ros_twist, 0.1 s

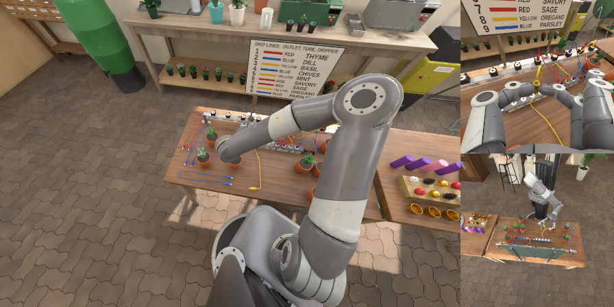R 477 357 231, 88 -5 -47, -3 -100 6, 6, tips 0 -17 158, 30 103 173, 0 12 161, -30 94 177. Base. Head 35 61. Camera -6 195 858, 40 28 -87, 57 -82 0

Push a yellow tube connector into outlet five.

twist: {linear: {x: 0.115, y: -0.060, z: -0.131}, angular: {x: -0.03, y: -0.06, z: -0.08}}
gripper: {position: 0.000}
thumb: {thumb_x: 0.000, thumb_y: 0.000, thumb_z: 0.000}
index: {index_x: 0.000, index_y: 0.000, index_z: 0.000}
middle: {middle_x: 0.000, middle_y: 0.000, middle_z: 0.000}
ring: {ring_x: 0.000, ring_y: 0.000, ring_z: 0.000}
cmd_vel: {linear: {x: 0.000, y: 0.000}, angular: {z: 0.00}}
head: {pan: 0.00, tilt: 0.00}
